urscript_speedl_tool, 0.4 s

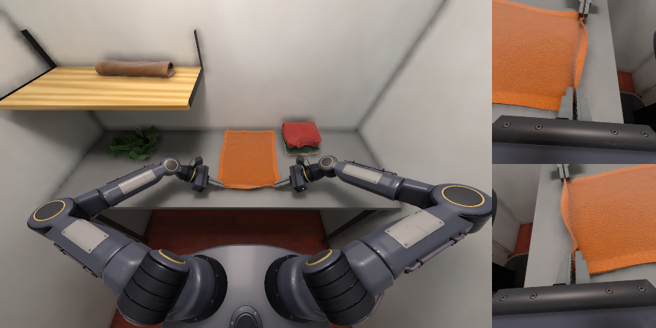R 144 639 378, -79 61 0, 5 7 100, 4. L -116 639 378, 79 61 0, 5 -7 -100, 3. Base. Head 0 52. Camera 1467, 0 79 61, 100 0 0

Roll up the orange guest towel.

speedl(in_tool([0.032, -0.006, -0.030, 0.06, 0.29, 0.67]), a=5) # right
rq_move(239) # right
speedl(in_tool([0.033, 0.005, -0.030, -0.07, 0.28, -0.68]), a=5) # left
rq_move(254) # left
set_base([0.000, 0.000, 0.000])
set_head([0.00, 0.00])
